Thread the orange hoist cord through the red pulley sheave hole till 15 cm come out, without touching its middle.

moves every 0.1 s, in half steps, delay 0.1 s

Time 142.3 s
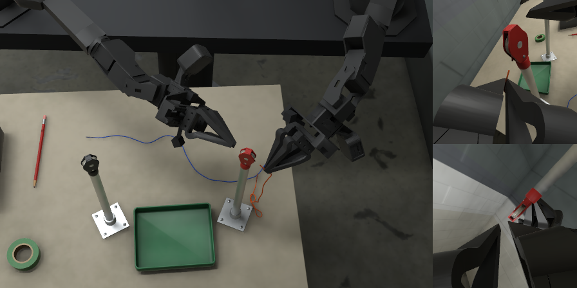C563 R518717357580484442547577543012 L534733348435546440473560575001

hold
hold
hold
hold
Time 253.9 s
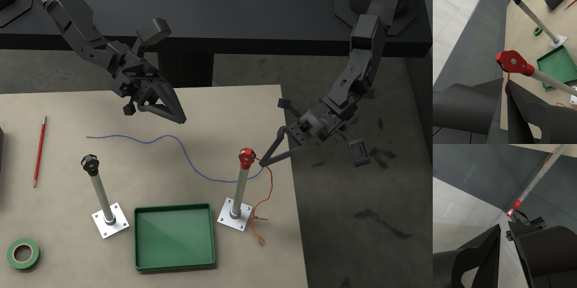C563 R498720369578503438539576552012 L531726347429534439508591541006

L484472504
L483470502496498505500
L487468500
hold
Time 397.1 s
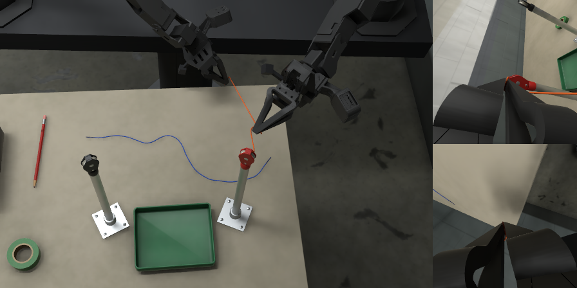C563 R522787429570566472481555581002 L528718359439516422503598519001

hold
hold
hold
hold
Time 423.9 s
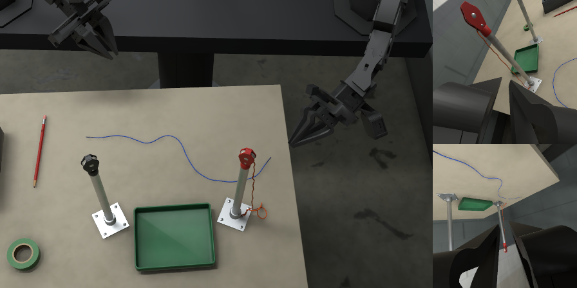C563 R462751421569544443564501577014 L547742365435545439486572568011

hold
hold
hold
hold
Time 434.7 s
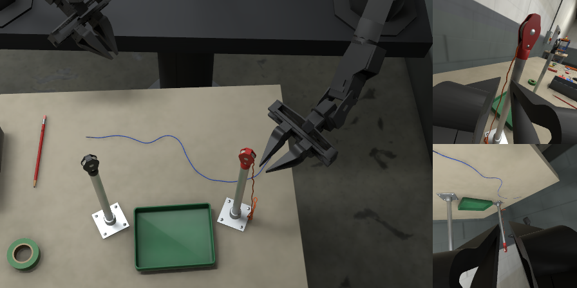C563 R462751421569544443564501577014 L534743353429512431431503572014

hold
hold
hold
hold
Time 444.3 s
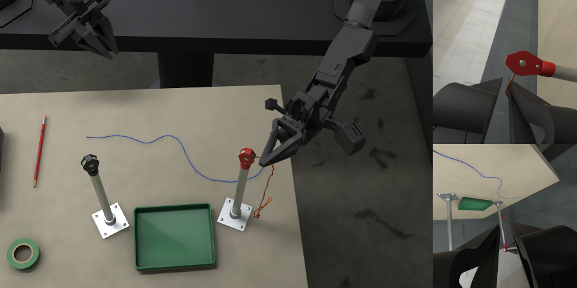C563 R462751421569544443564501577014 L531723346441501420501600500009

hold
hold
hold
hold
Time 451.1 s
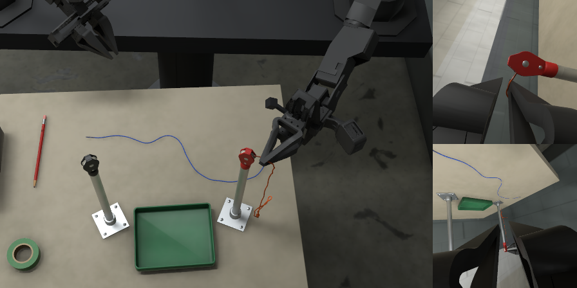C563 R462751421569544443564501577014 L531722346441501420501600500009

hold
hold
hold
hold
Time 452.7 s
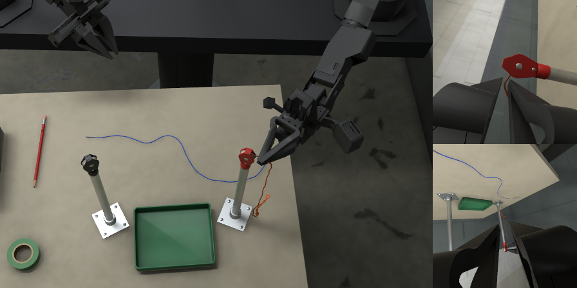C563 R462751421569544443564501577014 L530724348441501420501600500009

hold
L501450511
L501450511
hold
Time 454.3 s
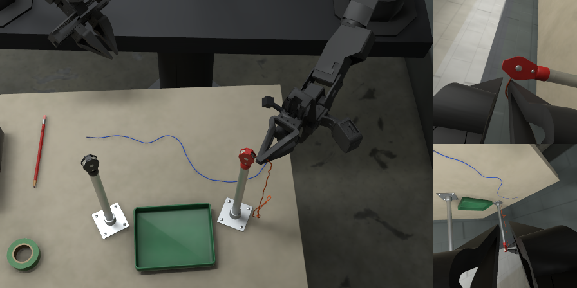C563 R462751421569544443564501577014 L530723348441501419501600500009

hold
hold
hold
hold
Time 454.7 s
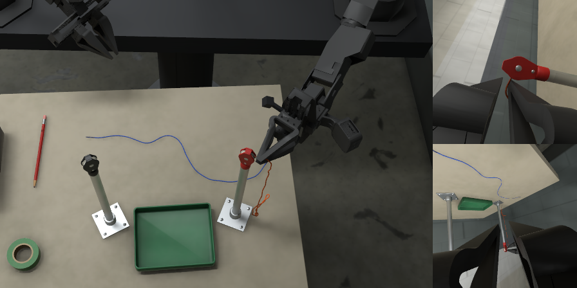C563 R462751421569544443564501577014 L530723348441501419501600500009

hold
hold
hold
hold
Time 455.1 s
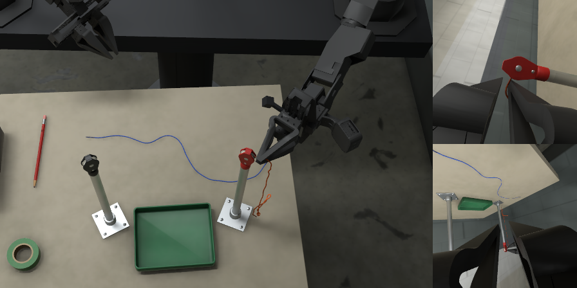C563 R462751421569544443564501577014 L530723348441501419501600500009

hold
hold
hold
hold
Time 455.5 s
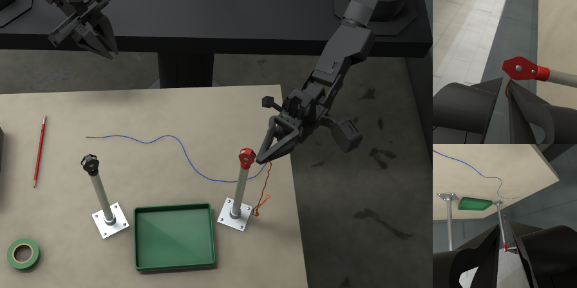C563 R462751421569544443564501577014 L530723348441501419501600500009

L501450511491500505491
L500452509
L499454507493500504500
L497454508
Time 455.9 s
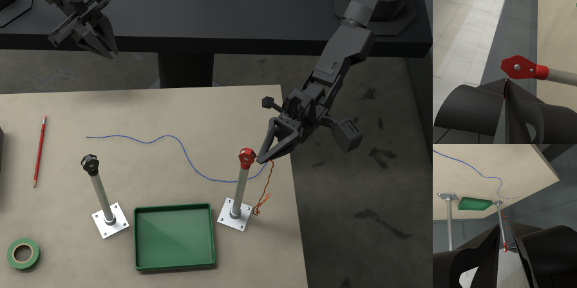C563 R462751421569544443564501577014 L530724348441501419502600500001

L496458506
L496460505494502505500
L496464505
L496468505
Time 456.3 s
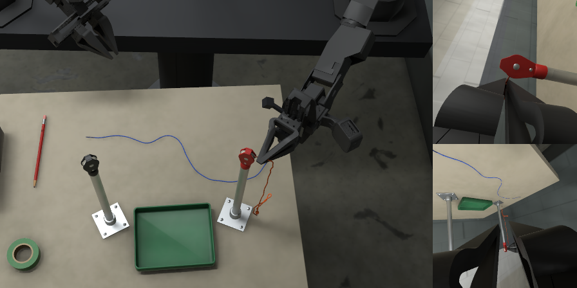C563 R462751421569544443564501577014 L530724348441502419502600500001

L495470503496502505500
L495474503
L495478503
L493480504
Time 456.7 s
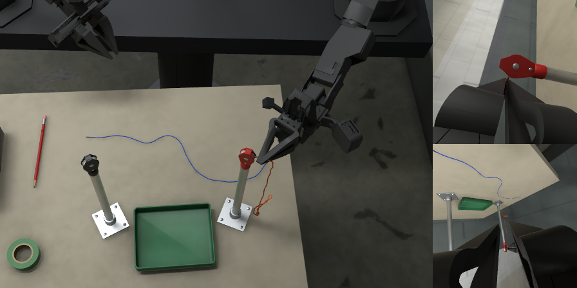C563 R462751421569544443564501577014 L530724348441502419502600501001

L492482502
L492484502
L493486504
L493486504497500504500
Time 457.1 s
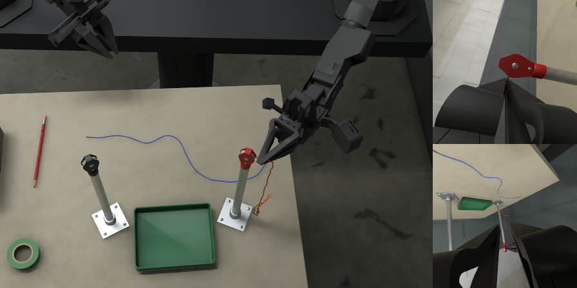C563 R462751421569544443564501577014 L530725348441501419502600500001

hold
hold
hold
hold
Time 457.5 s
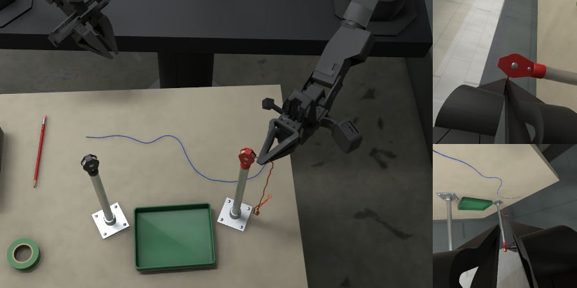C563 R462751421569544443564501577014 L530725348441501419502600500001

hold
hold
hold
hold
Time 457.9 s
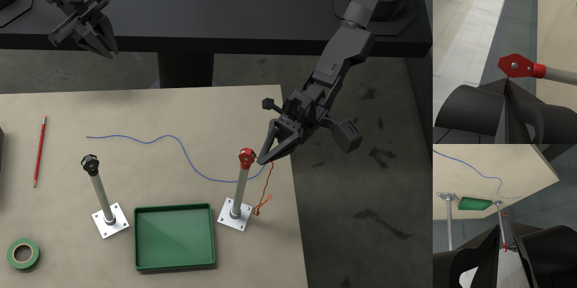C563 R462751421569544443564501577014 L530725348441501419502600500001

hold
L495476503496502505500
L496468502494500505500
L500458500492500506500
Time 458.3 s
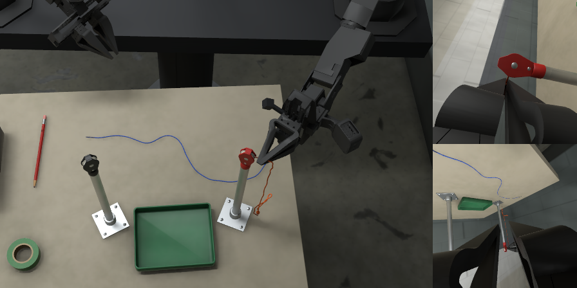C563 R462751421569544443564501577014 L530725348441501419502600500001

L503450501490500507500
L504440500489500510500
L508430498
L510422497488498511500
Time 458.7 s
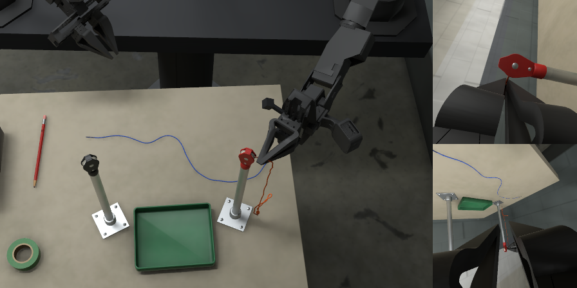C563 R462751421569544443564501577014 L530725348441501419501600500001

L513414498486498512500
L514406497484496513500
L519400497483496515500
hold
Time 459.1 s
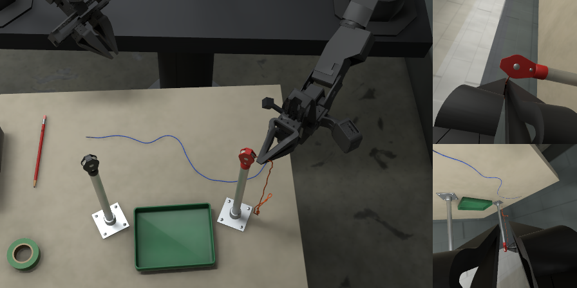C563 R462751421569544443564501577014 L530724348441500419501600499001

hold
hold
hold
hold
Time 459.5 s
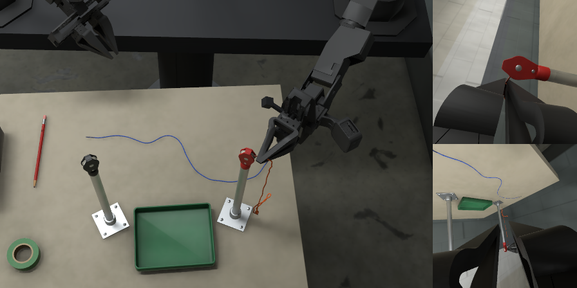C563 R462751421569544443564501577014 L530723348441499419501600499001

hold
hold
hold
hold
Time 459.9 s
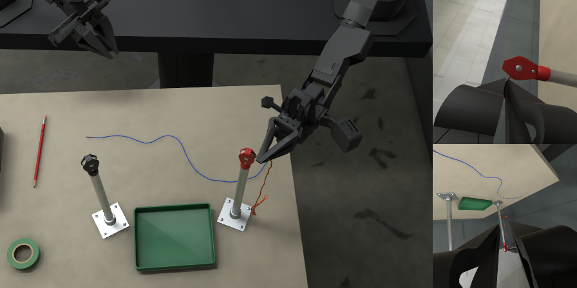C563 R462751421569544443564501577014 L530723348441499419501600499001

hold
hold
hold
hold
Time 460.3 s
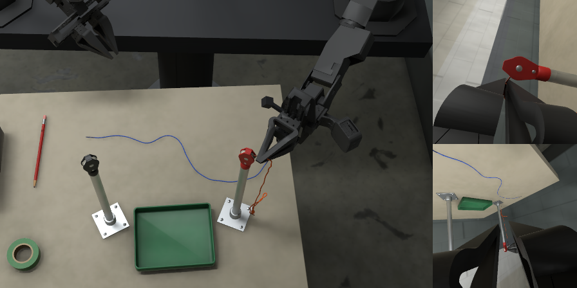C563 R462751421569544443564501577014 L530723348441499419501600499001

hold
hold
hold
hold
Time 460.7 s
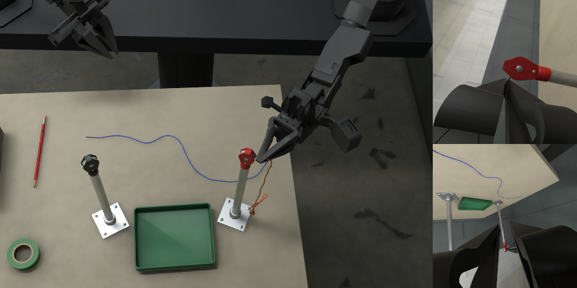C563 R462751421569544443564501577014 L530723348441499419501600499001

hold
hold
hold
hold
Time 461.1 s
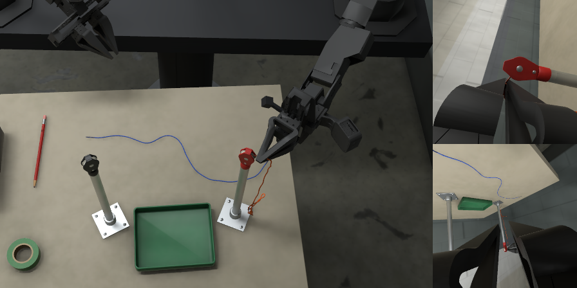C563 R462751421569544443564501577014 L530723348441499419501600499001

hold
hold
hold
hold
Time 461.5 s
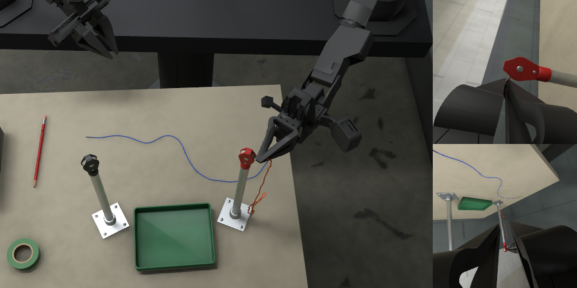C563 R462751421569544443564501577014 L530723348441499419500600499001

hold
hold
hold
hold
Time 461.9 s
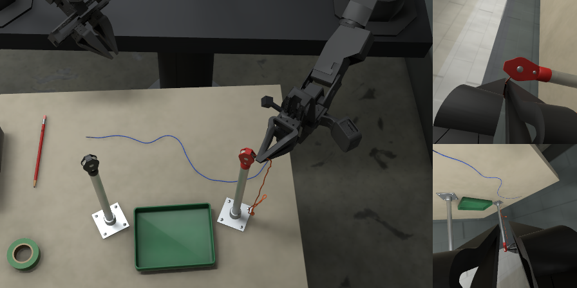C563 R462751421569544443564501577014 L530723348441499419500600498001

hold
hold
hold
hold
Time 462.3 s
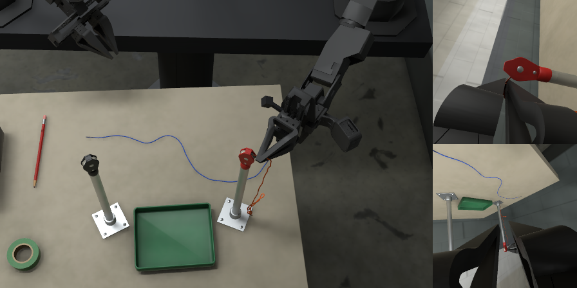C563 R462751421569544443564501577014 L530723348441499419500600498001

hold
hold
hold
hold
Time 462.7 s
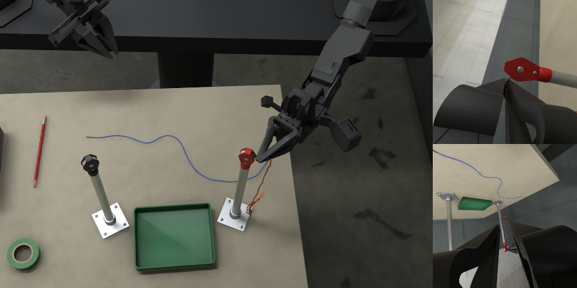C563 R462751421569544443564501577014 L530723348441499419500600498001

hold
hold
hold
hold
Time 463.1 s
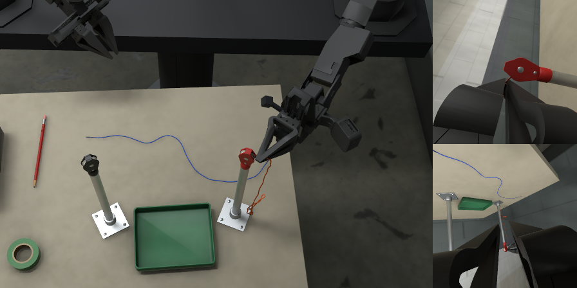C563 R462751421569544443564501577014 L529723348441499419500600498001

hold
hold
hold
hold
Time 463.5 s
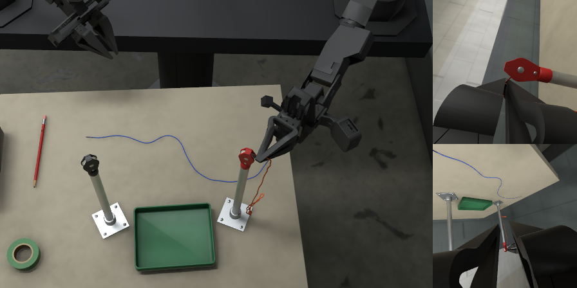C563 R462751421569544443564501577014 L529723348441499419500600498001

hold
hold
hold
hold
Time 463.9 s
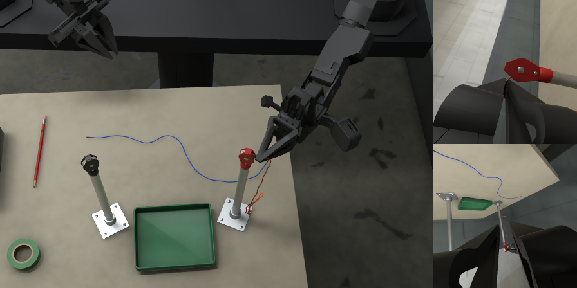C563 R462751421569544443564501577014 L529723348441499419500600498001

hold
hold
hold
hold
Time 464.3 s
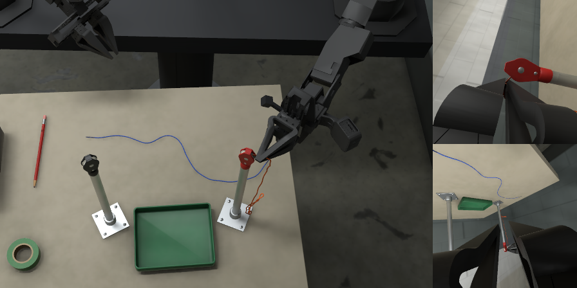C563 R462751421569544443564501577014 L529723348441499419500600498001

hold
hold
hold
hold
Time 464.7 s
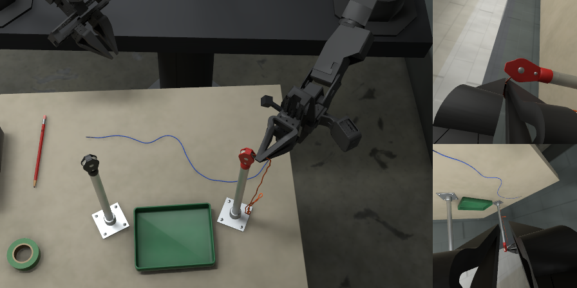C563 R462751421569544443564501577014 L529723348441499419500600498001

hold
hold
hold
hold
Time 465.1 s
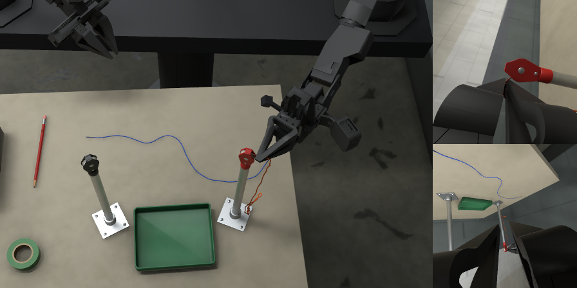C563 R462751421569544443564501577014 L529723348441499419500600498001

hold
hold
hold
hold
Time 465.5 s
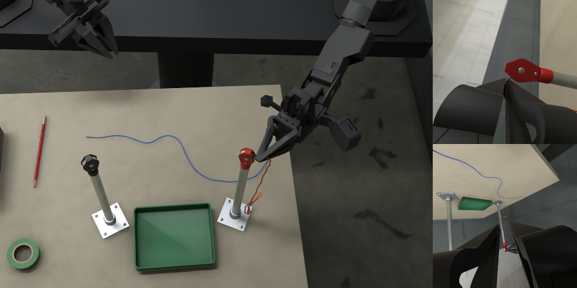C563 R462751421569544443564501577014 L529722348441499419500600498001

hold
hold
hold
hold
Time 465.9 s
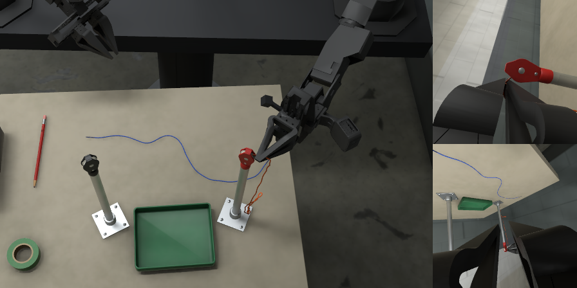C563 R462751421569544443564501577014 L529722348441499419500600498001

hold
hold
hold
hold
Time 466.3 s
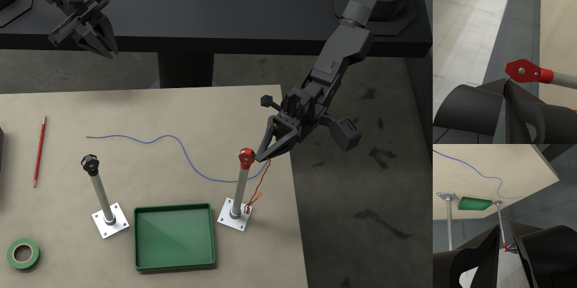C563 R462751421569544443564501577014 L529722348441499419500600498001

hold
hold
hold
hold
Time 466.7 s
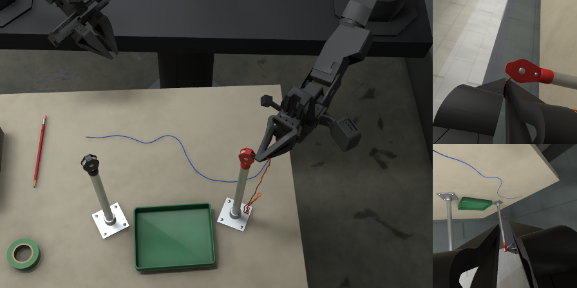C563 R462751421569544443564501577014 L529722348441499419500600498002

hold
hold
hold
hold
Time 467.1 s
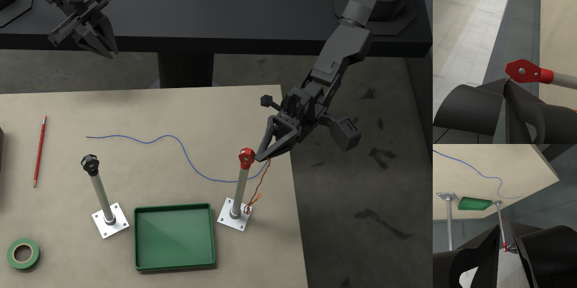C563 R462751421569544443564501577014 L529722348441498419500600498002

hold
hold
hold
hold
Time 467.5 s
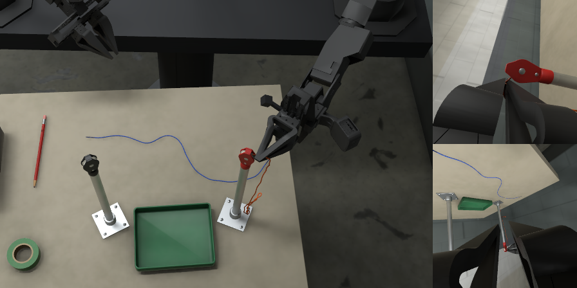C563 R462751421569544443564501577014 L529722348441498419500600498002

hold
L519428497489496510500
L511440499490498507500
L505450502491498505500
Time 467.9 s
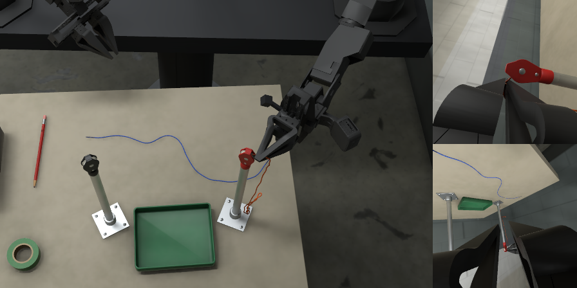C563 R462751421569544443564501577014 L529722348441499419500600498002

L500458504493500504500
L500460504
hold
hold
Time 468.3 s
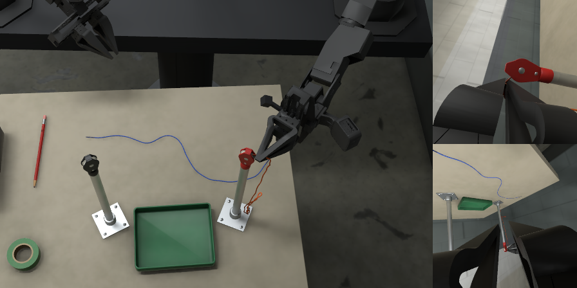C563 R462751421569544443564501577014 L529722348441499419501600498001

hold
hold
L501470502495500503500
hold
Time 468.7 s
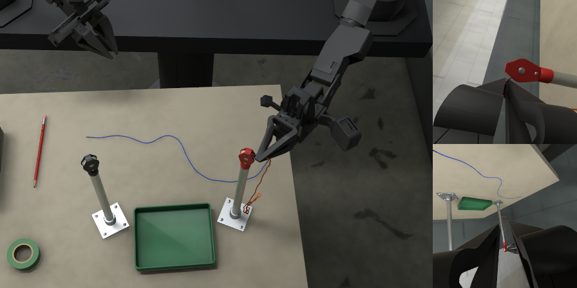C563 R462751421569544443564501577014 L529722348441499419501600498001

hold
hold
hold
L501470502495500503510
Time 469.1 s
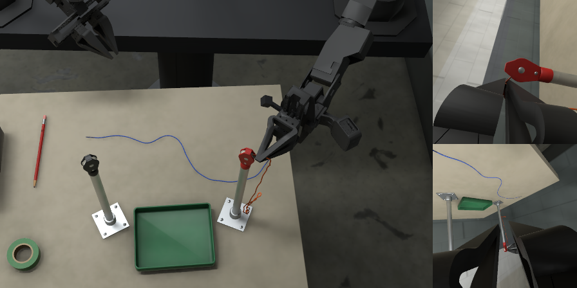C563 R462751421569544443564501577014 L529722348441499419502600497001

L499470503495500503506
L502468504
L504464503
L505460502
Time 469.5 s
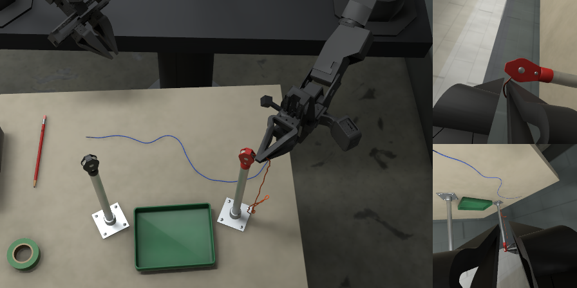C563 R462751421569544443564501577014 L529723348441499419502600498005

L508456503493498504500
L512450501491498505500
L514446502
L516448501
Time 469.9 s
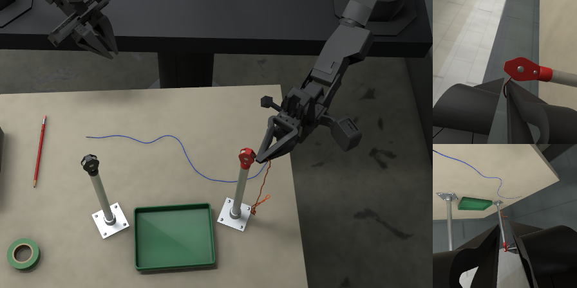C563 R462751421569544443564501577014 L530723348442500419502600498005

L519448502489500505500
L520448503
L520450503
L520452503
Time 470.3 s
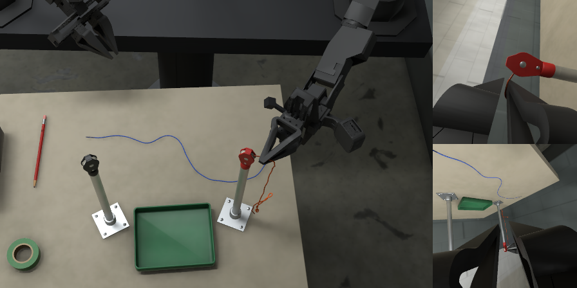C563 R462751421569544443564501577014 L531723347442499419501600498005

L518452504
hold
hold
hold
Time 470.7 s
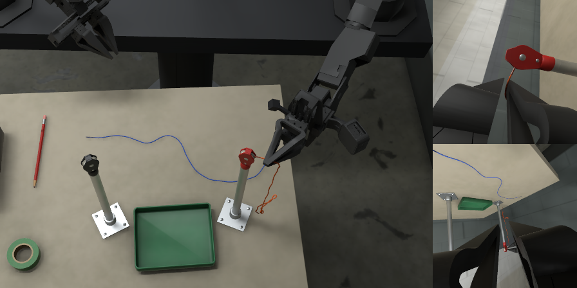C563 R462751421569544443564501577014 L533723346442499419501600498005

hold
L506448508491500505504
L506448508491500505504
hold
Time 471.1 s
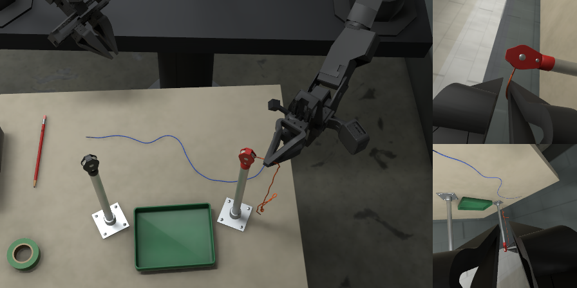C563 R462751421569544443564501577014 L533723346442499419501600498008

hold
hold
hold
L506448508491500505503
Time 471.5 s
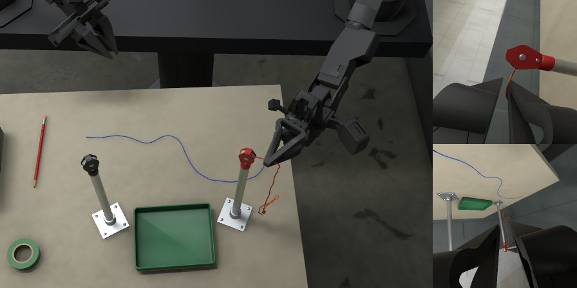C563 R462751421569544443564501577014 L533723346442499419501600498008

L506448508491500505503
L506448508491500505495
hold
hold
